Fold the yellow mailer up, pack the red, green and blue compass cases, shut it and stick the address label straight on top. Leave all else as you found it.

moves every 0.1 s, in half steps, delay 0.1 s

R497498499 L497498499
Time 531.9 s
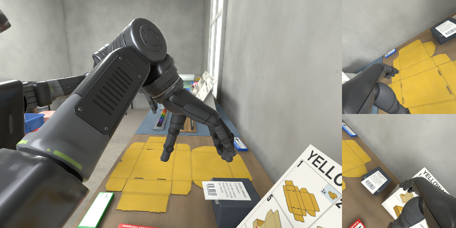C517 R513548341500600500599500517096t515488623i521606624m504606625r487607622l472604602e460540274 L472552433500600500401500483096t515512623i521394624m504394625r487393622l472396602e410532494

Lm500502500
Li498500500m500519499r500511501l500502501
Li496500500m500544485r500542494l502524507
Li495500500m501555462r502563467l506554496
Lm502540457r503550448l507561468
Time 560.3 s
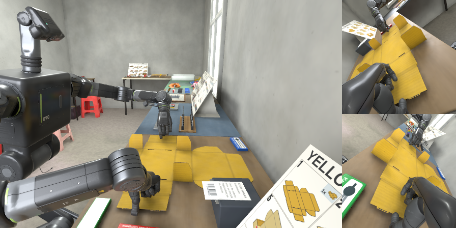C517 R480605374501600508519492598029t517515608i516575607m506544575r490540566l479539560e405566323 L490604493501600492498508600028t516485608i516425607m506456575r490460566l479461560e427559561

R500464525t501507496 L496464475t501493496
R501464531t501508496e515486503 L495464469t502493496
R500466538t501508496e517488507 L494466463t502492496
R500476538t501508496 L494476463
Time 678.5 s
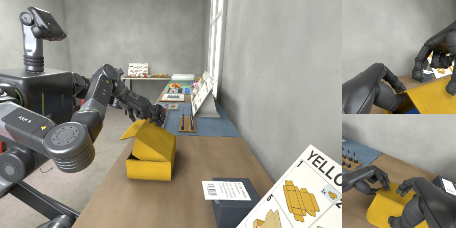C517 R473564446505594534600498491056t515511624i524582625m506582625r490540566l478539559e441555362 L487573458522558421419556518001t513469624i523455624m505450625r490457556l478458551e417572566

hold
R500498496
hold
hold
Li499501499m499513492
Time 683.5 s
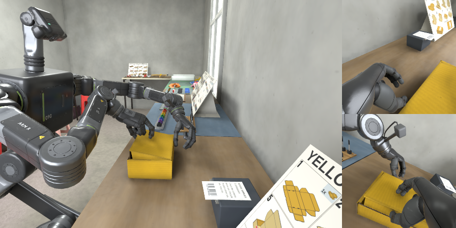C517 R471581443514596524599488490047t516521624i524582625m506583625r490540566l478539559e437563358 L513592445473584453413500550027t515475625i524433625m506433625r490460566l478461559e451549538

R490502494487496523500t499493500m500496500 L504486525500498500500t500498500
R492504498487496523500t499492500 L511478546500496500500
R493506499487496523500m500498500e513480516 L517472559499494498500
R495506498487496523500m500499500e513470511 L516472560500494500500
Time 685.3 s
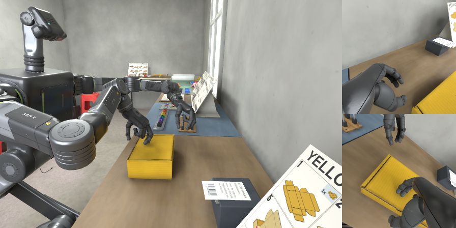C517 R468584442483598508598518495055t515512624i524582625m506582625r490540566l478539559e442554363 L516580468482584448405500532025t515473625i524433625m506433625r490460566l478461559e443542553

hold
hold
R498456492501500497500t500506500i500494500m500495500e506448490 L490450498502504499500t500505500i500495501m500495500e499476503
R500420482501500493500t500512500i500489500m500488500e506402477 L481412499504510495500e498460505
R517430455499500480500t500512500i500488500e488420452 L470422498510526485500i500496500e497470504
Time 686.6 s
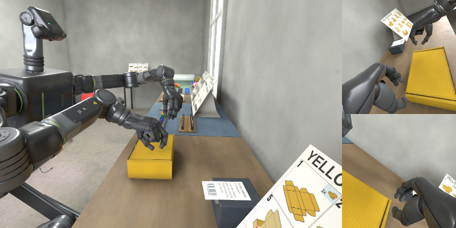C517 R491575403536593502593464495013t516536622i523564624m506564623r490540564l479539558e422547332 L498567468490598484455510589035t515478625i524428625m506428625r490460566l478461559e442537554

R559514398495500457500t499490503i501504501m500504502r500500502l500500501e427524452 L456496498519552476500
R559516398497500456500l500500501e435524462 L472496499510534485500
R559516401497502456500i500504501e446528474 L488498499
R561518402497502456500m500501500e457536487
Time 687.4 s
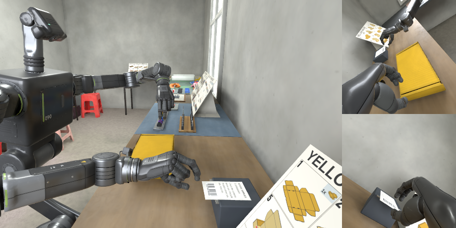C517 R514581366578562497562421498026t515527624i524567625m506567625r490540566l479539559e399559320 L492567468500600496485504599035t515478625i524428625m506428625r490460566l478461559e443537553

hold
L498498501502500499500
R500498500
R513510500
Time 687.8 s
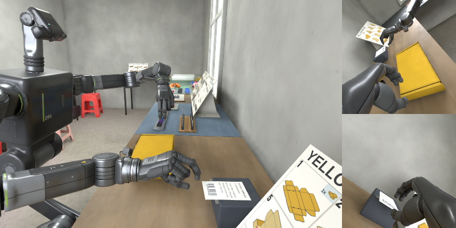C517 R514581366579562497562421498026t515527624i524567625m506567625r490540566l479539559e399559320 L492567468501600497485503599035t515478625i524428625m506428625r490460566l478461559e443536553

R536528499
R554534499
R556522500
R541508501
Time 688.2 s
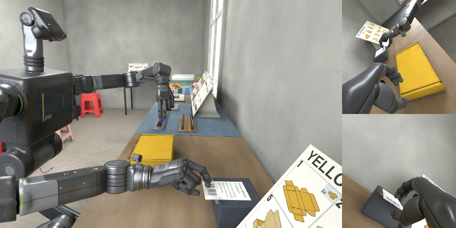C517 R523587366579562497562421498026t515527624i524567625m506567625r490540566l479539559e404563323 L492567468501600497485503599035t515478625i524428625m506428625r490460566l478461559e443536553

hold
R500496500
hold
hold
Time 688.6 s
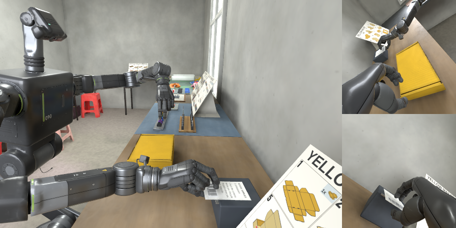C517 R527587366579562497561421498026t515527624i524567625m506567625r490540566l479539559e407564326 L492567468501600497485503599035t515478625i524428625m506428625r490460566l478461559e443536553

Rt500506500i500495500m500495500
hold
Ri500495500m500495500
R498496501t500505500i500495500m500495500
Rt500504500i500495500m500495500
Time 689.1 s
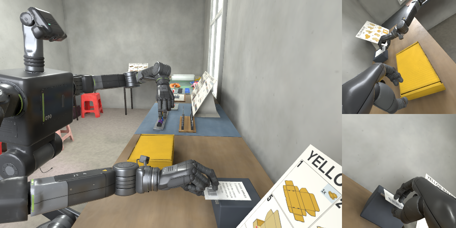C517 R527587366579562497562421497016t515532625i524562625m506563625r490540566l479539559e407564326 L492567468501600497485503599035t515478625i524428625m506428625r490460566l478461559e443536553

Rt500505500i500494500m500495500
Rt500505500i500494500m500495500
Rt500505500i500494500m500495500
Rt500506500i500499500m500499500
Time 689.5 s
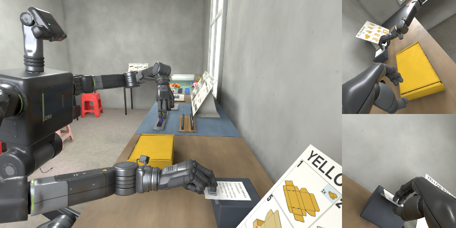C517 R527587366579562497561421497005t515537625i524557626m506557626r490540566l479539559e407564326 L492567468501600497485503599035t515478625i524428625m506428625r490460566l478461559e443536553

Rt500503499i499496499m500498499
Rt500507497i499494497m500495497r500500499l500500499
Rt501511495i498490496m499492496r500500497l500500497
Rt501514495i498490496m499491496l501500497
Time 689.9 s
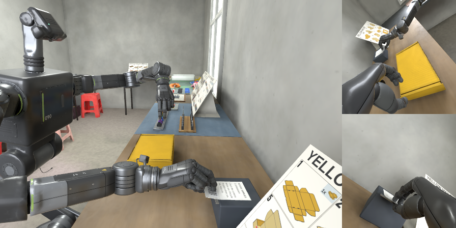C517 R527587366579561497561421497002t515539625i524556626m507556626r490540566l479539559e407564326 L492567468501600497485503599035t515478625i524428625m506428625r490460566l478461559e443536553

Rt501511496r500500497
Rr500500497l501501498
Rr500500497l500500498
Rr500500497l500500498
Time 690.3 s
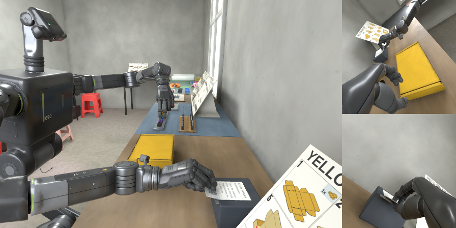C517 R527587366579561497561421497000t515542623i524555626m506555625r490540562l479540556e408564326 L492567468501600497485503599035t515478625i524428625m506428625r490460566l478461559e443536553

Rr500500497l500500498
Rl500501498
R498496501r500501498l500501498 L499504485
R503482501 L502512456e518498475
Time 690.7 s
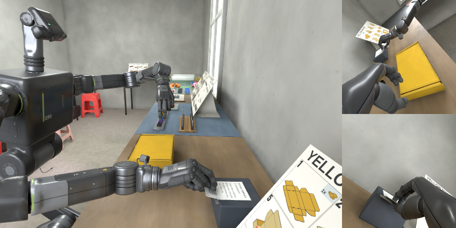C517 R527587366579561497561421497000t515542623i524555626m506555625r490540559l479540553e408564326 L492567468501600497485503599035t515478625i524428625m506428625r490460566l478461559e443536553

R504460500 L503520433e529498460
R504436500r499501499l500501499e510460493 L502520427500498500500
R494416501 L500516444
R480394506499500503500 L499504473
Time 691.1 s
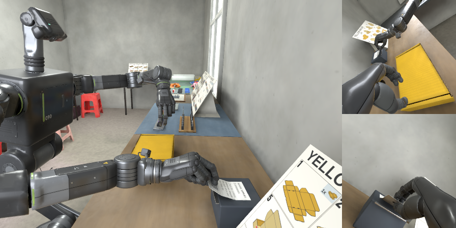C517 R528580365579562497562421497000t515542623i524552625m506553625r490541558l478541552e409560325 L492571456500600497485503599035t515478625i524428625m506428625r490460566l478461559e448536545

R468396521500502513500r500501499
R459408547502502529500
R449438575503500539500e525420505
R440464593503500539500e537436519
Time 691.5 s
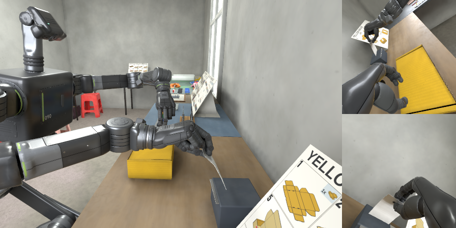C517 R522560370572569497569427496000t515542623i524552625m506553625r490542556l478542551e409546322 L492572453500600497484503599035t515478625i524428625m506428625r490460566l478461559e450536543

R434484603502502526500e541466526
R429498610e545492533
R427506611502502499500e548508540
R427510611502502492500e554516551
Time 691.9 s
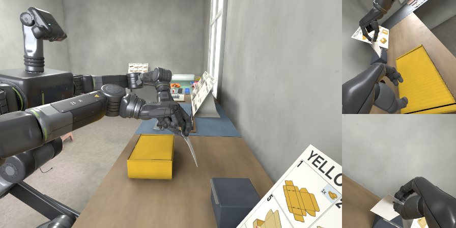C517 R509556391558581498581442495000t515542623i524552625m506553625r490542556l478542551e417538327 L493572453500600497484503599035t515478625i524428625m506428625r490460566l478461559e450537543

R428512613502502490500e563518564
R429514614503502489500e570522576
R433518613502504478500e572532593
R436524606500504462500e566546608
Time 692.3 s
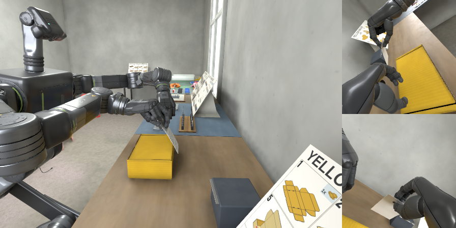C517 R494559414563577498577437493000t515542623i524552625m506553625r490542556l478542551e429541339 L492572453500600497484503599035t515478625i524428625m506428625r490460566l478461559e450536543

R447522584500502462500e549544592
R471512543500500479500
hold
hold
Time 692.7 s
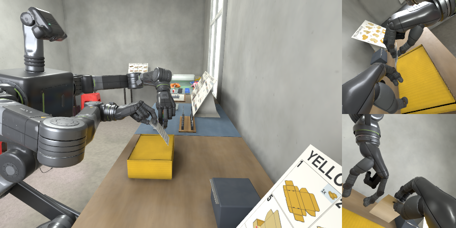C517 R485562431578562496562422492000t515542623i524552625m506553625r490542556l478542551e440548356 L493572453500600497484503599035t515478625i524428625m506428625r490460566l478461559e450536543

hold
R496522500
R489546501502502499500
R476552501
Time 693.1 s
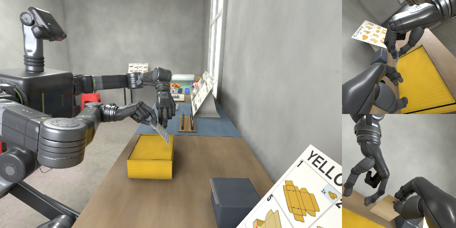C517 R485564431578562496562422492000t515542623i524552625m506553625r490542556l478542551e439550356 L492572453500600497484503599035t515478625i524428625m506428625r490460566l478461559e450536543

R464544501e498528510
R462542500
R466542500e489540506
R473542501e482554500
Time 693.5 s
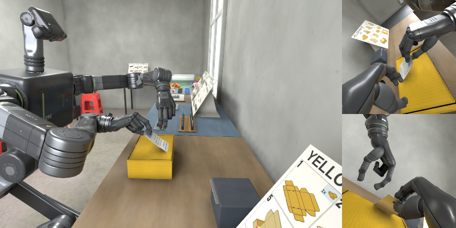C517 R479574431579562496561421491000t515542623i524552625m506553625r490542556l478542551e439557358 L492572453500600497484503599035t515478625i524428625m506428625r490460566l478461559e450536543

R482536500e478552498
R490524498e486534499
Re495512498
L497498499
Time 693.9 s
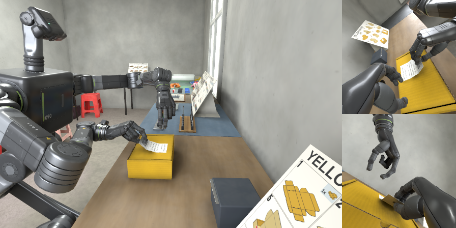C517 R475582431579562496561421491000t515542623i524552625m506553625r490542556l478542551e435566358 L492572453500600497484503599035t515478625i524428625m506428625r490460566l478461559e450536543

hold
L498500492
L500516457
L503534419
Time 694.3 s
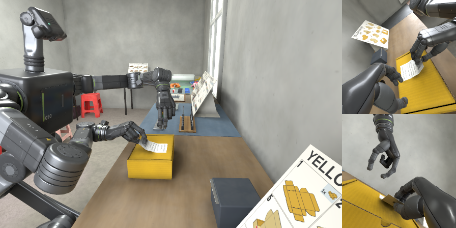C517 R475582431579562496561422491000t515542623i524552625m506553625r490542556l478542551e435567358 L492572453500600497484503599035t515478625i524428625m506428625r490460566l478461559e450536543

L504542405
L505540416
L501534438499500498500
L497528461
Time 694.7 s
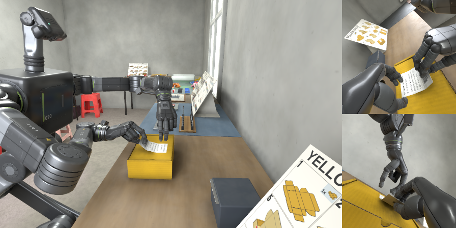C517 R475582431578562496561422491000t515542623i524552625m506553625r490542556l478542551e435566358 L494580436500600497484503599035t515478625i524428625m506428625r490460566l478461559e456540529

L498522483e504506486
L498522496
L498512501
hold
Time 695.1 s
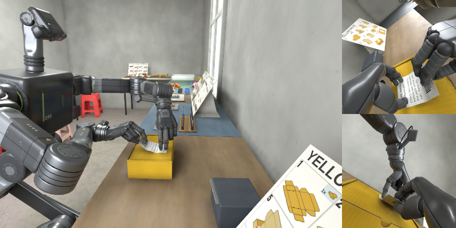C517 R475582431579562496561421491000t515542623i524552625m506553625r490542556l478542551e435566358 L494585430501600496484504599035t515479625i524428625m506428625r490460566l478461559e457542525

hold
Rt500505499i499496499m500497499 Lt500501500
Rt499500500i500501500m500499500
Rt500499500m500501500
